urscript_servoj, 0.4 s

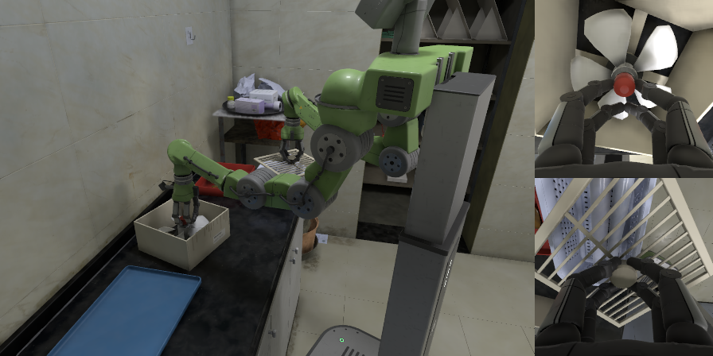R joints 10 -11 92 35 112 157 -108, 506 -273 196, 0 0 -100, -87 -50 0, 6, tips 20 -10 145, 18 12 145, -18 8 145, -18 -10 145. L joints 1 23 44 36 133 130 -117, 624 209 101, 0 0 -100, 37 -93 0, 24, tips 19 20 147, 18 -20 147, -18 -5 142, -18 7 142. Torso joints 647. Base. Camera -237 934 788, 53 -73 -43, -81 -58 0
servoj([0.1777, -0.1898, 1.6077, 0.6068, 1.9614, 2.7380, -1.8802]) # right
rq_move(243) # right
set_thumb([0.020, -0.010, 0.145]) # right
set_index([0.018, 0.012, 0.145]) # right
set_middle([-0.018, 0.008, 0.145]) # right
set_ring([-0.018, -0.010, 0.145]) # right
servoj([0.0214, 0.4085, 0.7669, 0.6363, 2.3203, 2.2720, -2.0377]) # left
rq_move(206) # left
set_thumb([0.019, 0.020, 0.147]) # left
set_index([0.018, -0.020, 0.147]) # left
set_middle([-0.018, -0.005, 0.142]) # left
set_ring([-0.018, 0.007, 0.142]) # left
set_torso([0.647])
set_base([0.000, 0.000, 0.0000])

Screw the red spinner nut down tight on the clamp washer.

servoj([0.1774, -0.1903, 1.6094, 0.6064, 1.9605, 2.7387, -1.8807]) # right
rq_move(255) # right
set_thumb([0.015, 0.014, 0.131]) # right
set_index([0.023, -0.029, 0.114]) # right
set_middle([-0.013, -0.028, 0.117]) # right
set_ring([-0.012, 0.026, 0.121]) # right
servoj([0.0407, 0.3959, 0.8449, 0.5370, 2.3496, 2.2245, -2.6177]) # left
rq_move(236) # left
set_thumb([0.018, 0.009, 0.143]) # left
set_index([0.019, -0.005, 0.142]) # left
set_middle([-0.018, -0.004, 0.142]) # left
set_ring([-0.018, 0.006, 0.141]) # left
set_base([0.000, 0.000, 0.0002])
